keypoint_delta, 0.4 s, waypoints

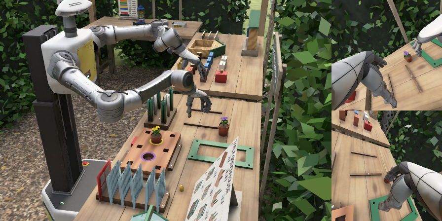R 141 763 1370, -2 100 0, 81 1 58, 75, tips 11 6 134, 25 96 135, 7 96 135, -11 97 131. L 128 664 1567, 0 100 0, -99 0 15, 104, tips 9 10 133, 25 -112 135, 7 -113 135, -11 -113 131. Base. Camera 926, 0 48 88, 100 1 0

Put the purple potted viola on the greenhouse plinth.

R643521545495502534517499463t500501500i500499500m500500500r500500500 L500500501500500500500500500
